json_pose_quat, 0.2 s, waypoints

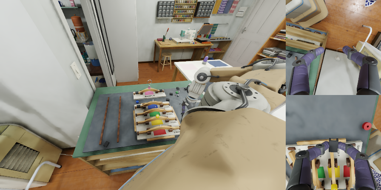R 117 -551 100, -1 0 -100, -68 73 0, 14, tips 0 -15 145, 0 15 145. L 375 249 228, 0 0 -100, 39 92 0, 41, tips 0 29 146, 0 -29 146. Base. Head -48 43. Camera 69 -64 650, 49 -55 -68, -75 -67 0
{"right": {"position": [0.117, -0.551, 0.100], "rotation": [0.003, 0.368, -0.930, 0.001], "gripper": 0.014, "thumb": [0.000, -0.015, 0.145], "index": [0.000, 0.015, 0.145]}, "left": {"position": [0.375, 0.249, 0.228], "rotation": [0.003, -0.201, -0.980, -0.002], "gripper": 0.041, "thumb": [0.000, 0.029, 0.146], "index": [0.000, -0.029, 0.146]}, "base": [0.000, 0.000, 0.000], "head": [-0.842, 0.749]}

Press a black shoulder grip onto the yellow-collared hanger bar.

{"right": {"position": [0.157, -0.515, 0.097], "rotation": [0.001, 0.376, -0.927, -0.002], "gripper": 0.000, "thumb": [0.000, 0.015, 0.127], "index": [0.000, -0.027, 0.117]}, "left": {"position": [0.375, 0.248, 0.228], "rotation": [0.003, -0.202, -0.979, 0.002]}, "base": [0.000, 0.000, -0.001]}
